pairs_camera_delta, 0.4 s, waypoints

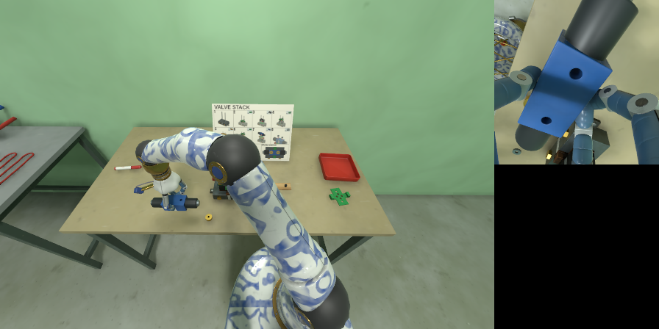R -284 132 705, 0 66 75, 2 -75 66, 30, tips 0 -44 146, 5 12 140, -4 12 140. Base. Head 0 48. Camera 732, 0 -67 -74

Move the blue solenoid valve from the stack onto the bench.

position x=-20 y=+46 z=+32 grip=-15 thumb thumb_x=+0 thumb_y=+45 thumb_z=-21 index index_x=-27 index_y=-24 index_z=-30 middle middle_x=+25 middle_y=-24 middle_z=-28 | base forward=+0 left=+0 turn_left=+0.0
